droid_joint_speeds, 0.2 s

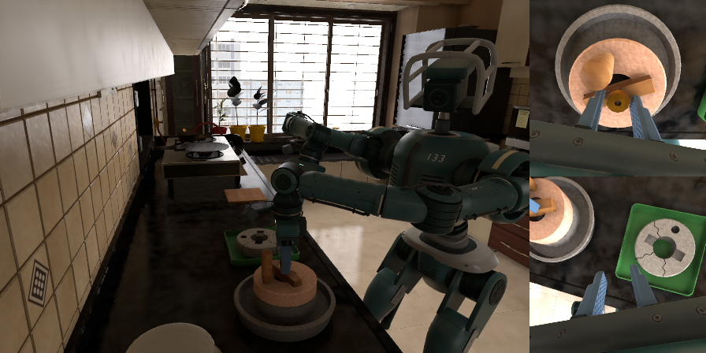R joints 112 52 -96 127 -95 80 65, 426 -160 190, 42 9 -91, 20 -98 0, 34. L joints 91 7 -82 54 -94 97 20, 576 40 124, 0 0 -100, -46 -89 0, 36. Torso joints 345. Base. Camera 967 672 552, -45 -85 -28, -89 46 1

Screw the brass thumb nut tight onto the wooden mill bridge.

[0.00, 0.00, 0.00, 0.00, 0.00, 0.00, 0.00, 0.69, -0.01, 0.00, 0.03, 0.00, -0.02, 0.02, 2.19, 0.67, 0.000, 0.000, 0.000, 0.00]
